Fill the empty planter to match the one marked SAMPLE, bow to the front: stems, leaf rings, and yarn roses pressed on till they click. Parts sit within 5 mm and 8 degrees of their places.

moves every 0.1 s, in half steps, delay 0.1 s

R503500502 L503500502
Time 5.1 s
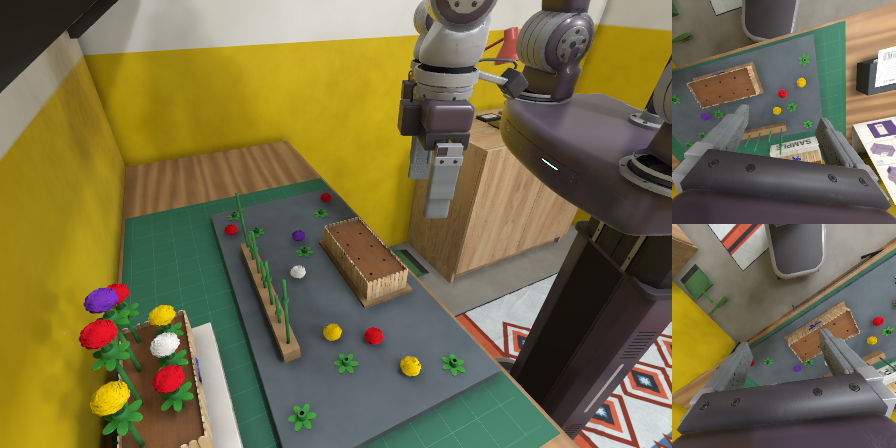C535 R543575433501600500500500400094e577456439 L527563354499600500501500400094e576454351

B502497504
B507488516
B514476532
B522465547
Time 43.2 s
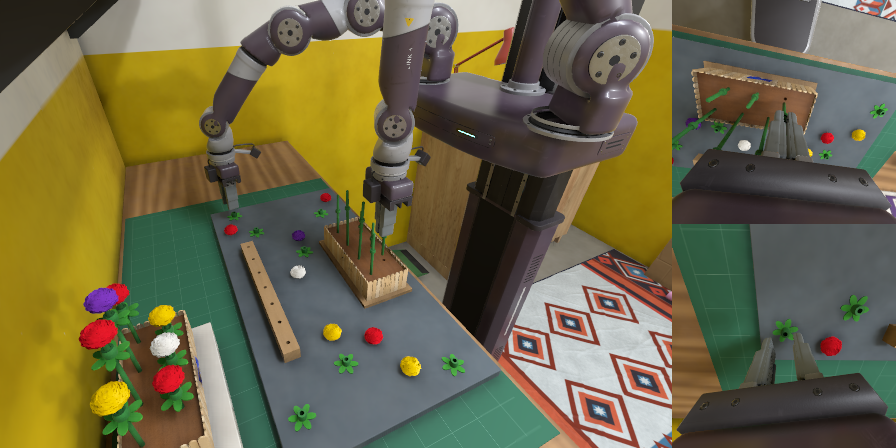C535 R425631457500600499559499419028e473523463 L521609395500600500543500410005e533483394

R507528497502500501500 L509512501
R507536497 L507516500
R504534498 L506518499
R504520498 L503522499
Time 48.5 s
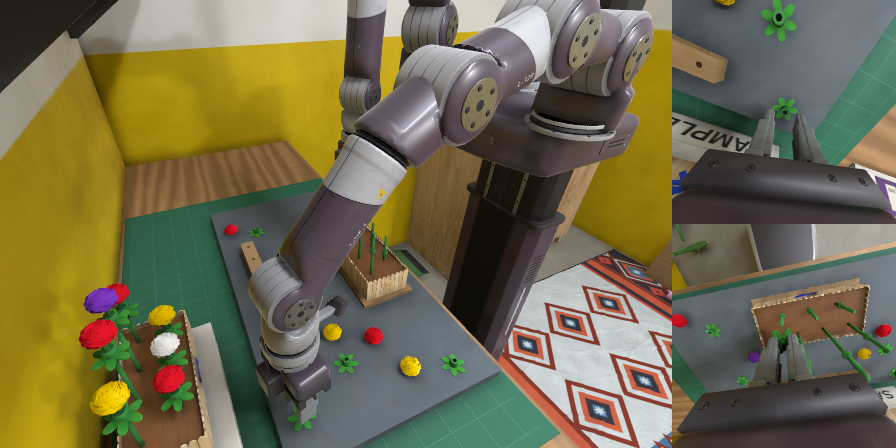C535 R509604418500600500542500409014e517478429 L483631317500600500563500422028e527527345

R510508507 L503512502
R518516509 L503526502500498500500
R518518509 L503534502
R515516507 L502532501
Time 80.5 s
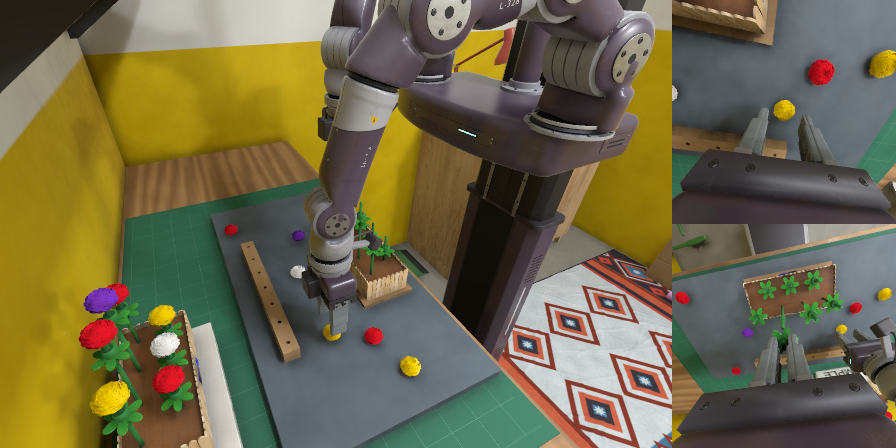C535 R501584407500600499542499409014e522466435 L495629355500600500542500409043e523509365

R513516506 L503518499
R513516506 L502530501
R509512504500500500500 L501536503
R508514503 L502532501
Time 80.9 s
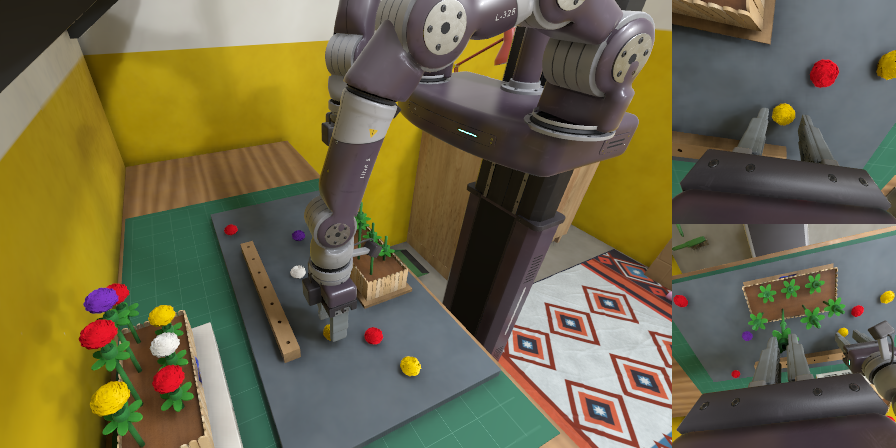C535 R503588408500600500542500409014e522467433 L495635355500600500542500409043e522514364

R503518502 L502524501
R502520501 L502512501
R502522501
R503526502
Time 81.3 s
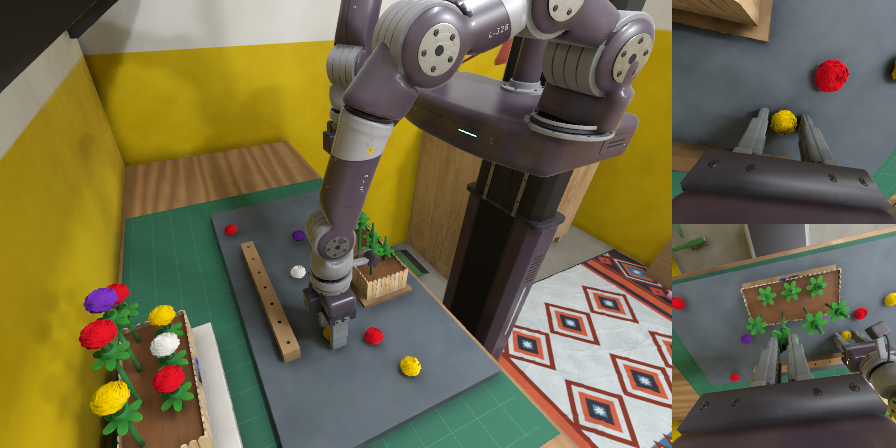C535 R503592408500600500542500409014e520471431 L495639354500600500542500409043e522518364

R504530505
R504530505
R504528505
R503520502
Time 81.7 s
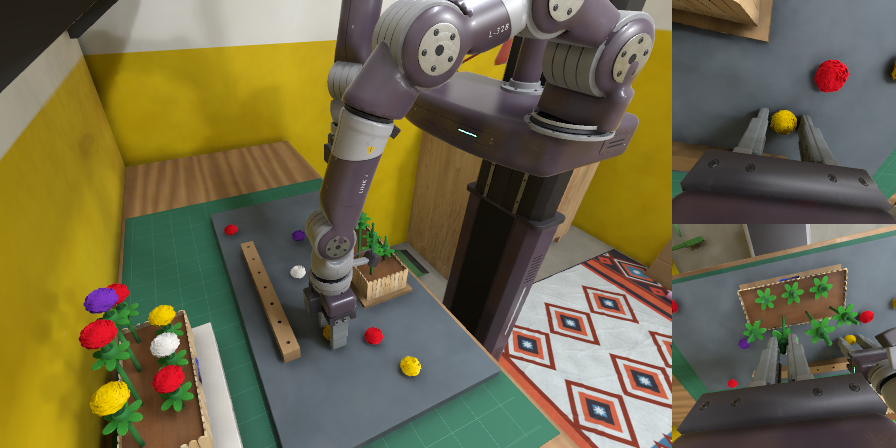C535 R504599408500600500542500409014e518475428 L495639355500600500542500409043e522517364

R503512502
R502506501
hold
hold
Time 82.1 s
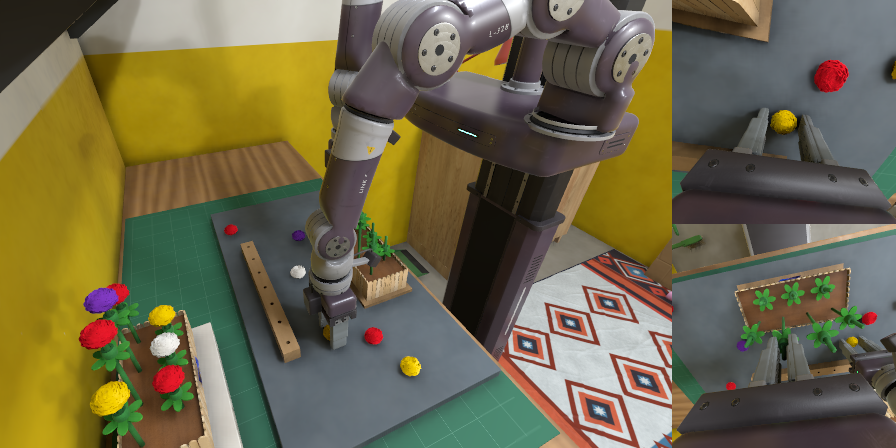C535 R504600408500600500542500409014e517477427 L495639355500600500542500409043e522517364

hold
R502498501
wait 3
R501500503500500500510 L502498501500500500460
L502498501500500500460
L502498501500500500468
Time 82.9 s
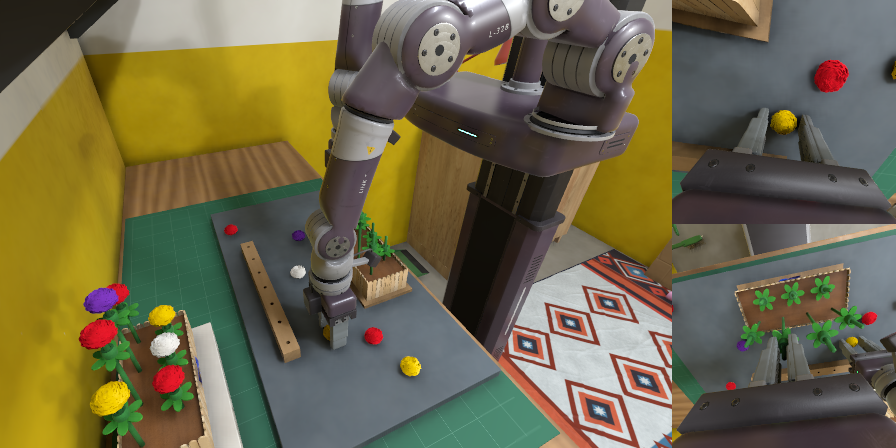C535 R504600408500600500542500409024e517477427 L495639354500600500542500409032e522517364

hold
R502490501 L502492501
R503474502 L502472501
R503454502 L502446501
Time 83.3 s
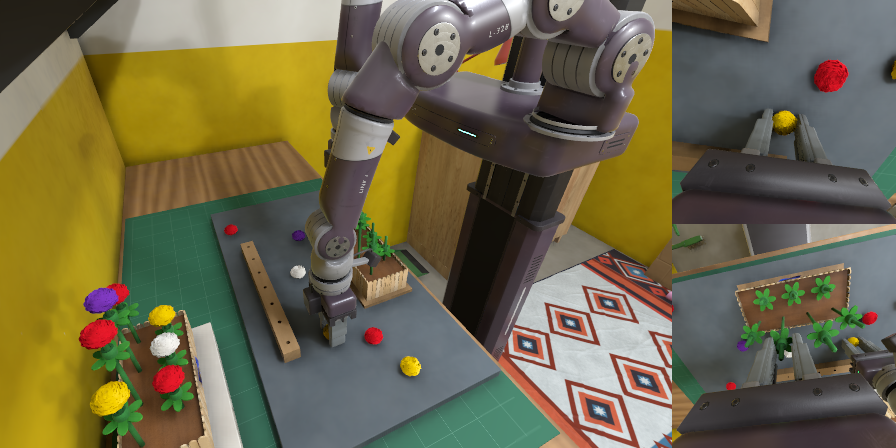C535 R504599408500600500542500409024e518475428 L495638354500600500542500409033e522515364

R501436503 L501416503
R487436508 L501398503
R462460518 L502388504
R438492526 L501388506
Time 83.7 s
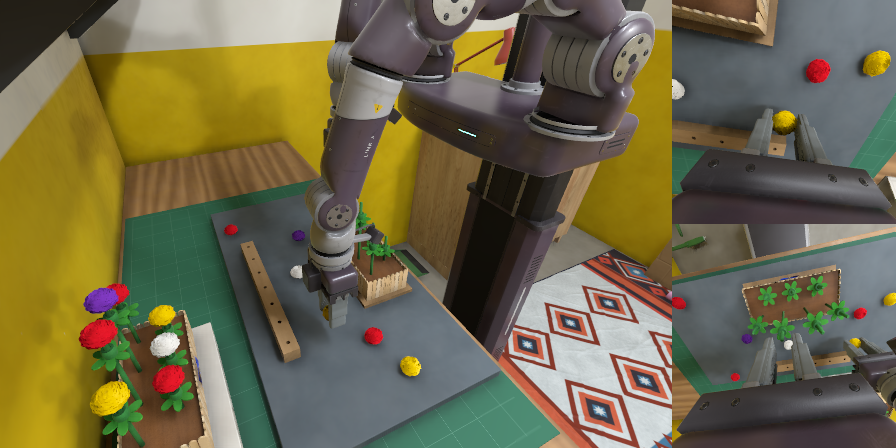C535 R502587409500600499542499409024e520467435 L495620355499600500542500409033e526498365

R417520532 L503390514
R408536535502500501500 L504392527
R407546537 L511398545
R408550538 L518412564
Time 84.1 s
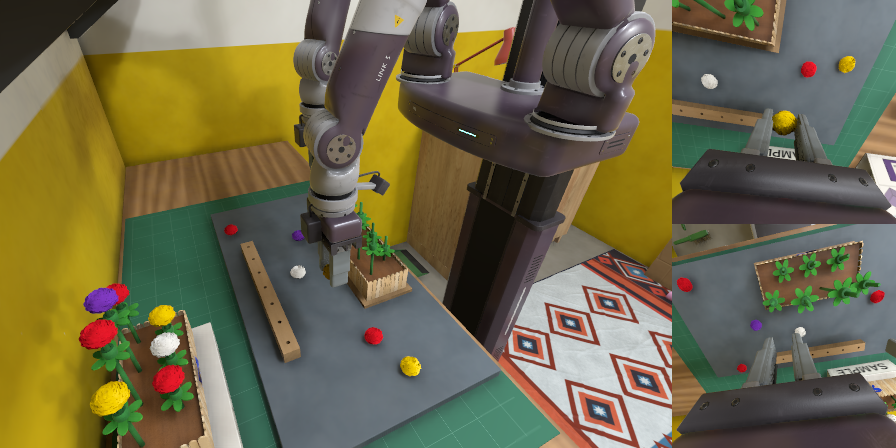C535 R485592415501600500542499409024e507474437 L495597358499600500542500409033e534480371

R410552539 L523430582
R411552538 L526448596
R409552537 L525466605
R408552535 L527480608501500498500
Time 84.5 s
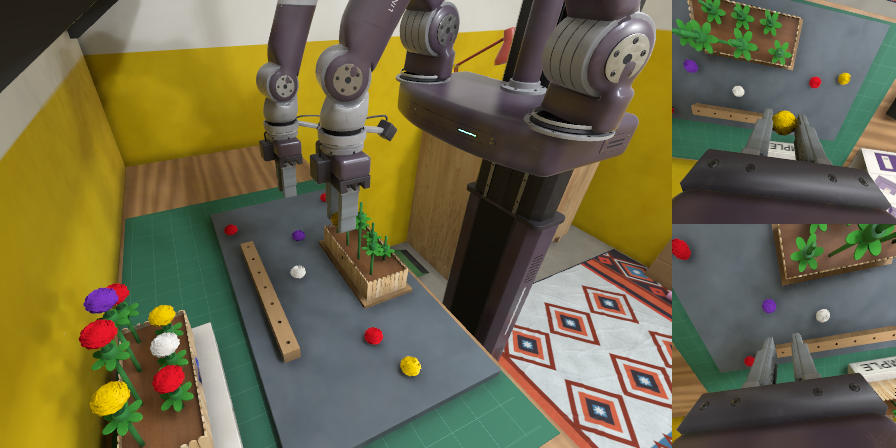C535 R466603423501600500542499409024e493486441 L500584376499600499542500409033e541469383

R409554537 L529488610
R411554535 L528492611
R412554536 L528494611
R413556534 L527504608
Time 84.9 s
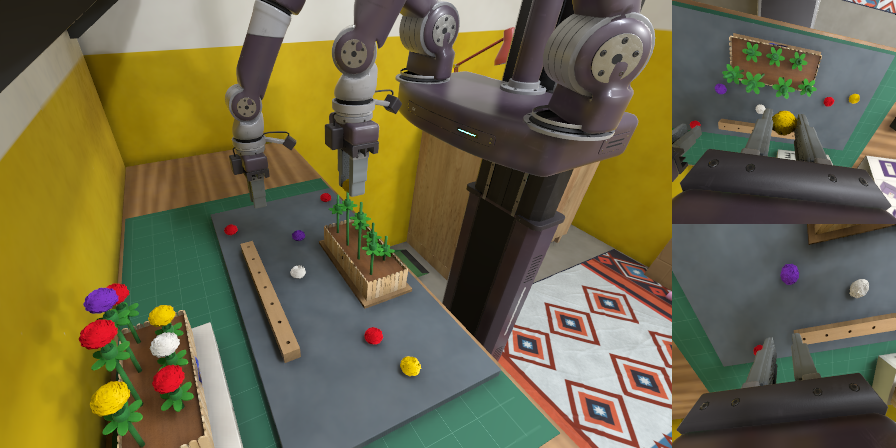C535 R447614430501600500542499409024e482502446 L505582398500600499542499409033e545467396

R416558534 L527524601
R427556529502500504500 L522550584
R448548521 L516578553
R469534511 L510590525502498501500
